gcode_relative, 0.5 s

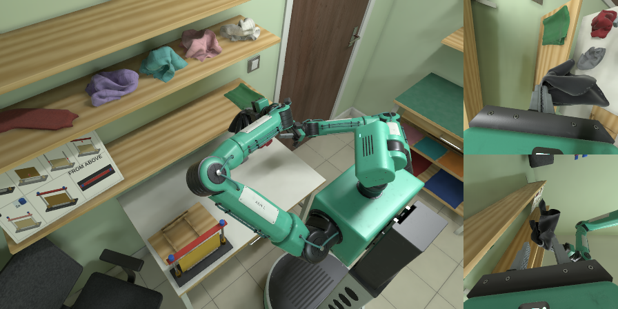R 553 -112 363, 25 92 31, -97 26 1, 46. L 581 62 577, 87 -4 -50, -50 5 -87, 3. Base. Camera -85 673 1405, 50 -39 -77, -63 -78 -1

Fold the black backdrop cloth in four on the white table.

T1 G91 G1 X-7.8 Y22.5 Z9.0 A0.9 B-0.3 C-10.1 S39.3
T2 G91 G1 X0.0 Y0.0 Z0.0 A0.0 B0.0 C0.0 S0.4
